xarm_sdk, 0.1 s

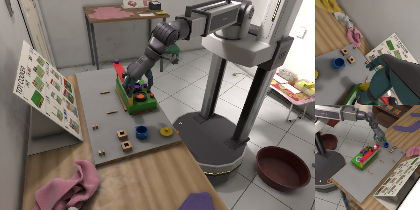R 710 119 1004, -3 -10 -99, 100 -5 -2, 72, tips 15 4 122, 24 91 123, 7 91 123, -9 32 78, -18 32 70. Base. Camera 1079 712 1473, -49 -62 -61, -81 59 4
arm.set_servo_cartesian([709.6, 118.8, 1004.1, -178.9, 5.7, 87.1])
arm.set_gripper_position(655)
arm.move_thumb(15.1, 3.9, 122.3)
arm.move_index(23.7, 90.7, 122.6)
arm.move_middle(6.8, 90.5, 123.1)
arm.move_ring(-8.9, 31.7, 78.3)
arm.move_little(-18.3, 31.9, 70.4)
base.move(0.0, 0.0, 0.0)

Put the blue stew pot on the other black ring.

arm.set_servo_cartesian([726.1, 148.7, 984.9, -179.8, 4.2, 63.0])
arm.set_gripper_position(658)
arm.move_thumb(15.1, 3.7, 122.3)
arm.move_index(23.8, 90.6, 122.8)
arm.move_ring(-9.0, 31.6, 77.6)
arm.move_little(-17.8, 32.1, 70.4)
